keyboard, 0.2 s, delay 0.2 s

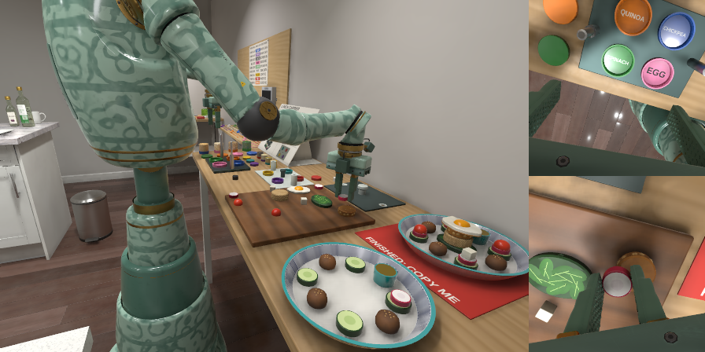R 239 291 713, 0 100 1, 74 0 -67, 29. L -230 166 1241, 0 100 0, 44 0 -90, 110. Base. Camera 357, 1 32 95, 100 -2 0

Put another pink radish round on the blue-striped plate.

R> a10 s59 x3
